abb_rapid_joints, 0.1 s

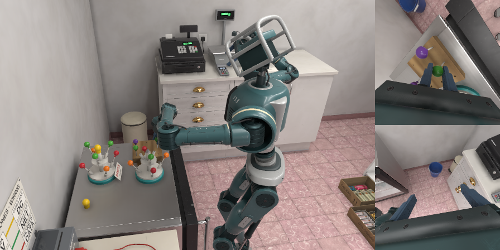R joints 100 134 -59 114 -73 87 -33, 202 -577 348, 66 -9 -75, 18 -94 27, 110. L joints 85 14 -98 92 -115 73 -41, 503 -20 76, 35 -9 -93, -77 54 -34, 24. Torso joints 448. Base. Camera 111 1180 943, 16 -84 -53, -98 -20 1
T_ROB_R: MoveAbsJ [100.2,133.8,-59.0,114.0,-73.0,86.7,-32.6], vmax, fine, tool0;
T_ROB_R: g_MoveTo 110.0;
T_ROB_L: MoveAbsJ [85.4,14.1,-97.6,92.3,-114.6,73.3,-40.7], vmax, fine, tool0;
T_ROB_L: g_MoveTo 23.6;
Set_torso [448.0];
Set_base [0.0,0.0,0.0];

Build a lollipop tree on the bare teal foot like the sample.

T_ROB_L: MoveAbsJ [86.1,14.2,-97.1,92.7,-113.9,73.9,-40.8], vmax, fine, tool0;
T_ROB_L: g_MoveTo 16.6;
Set_base [-0.2,0.0,0.0];
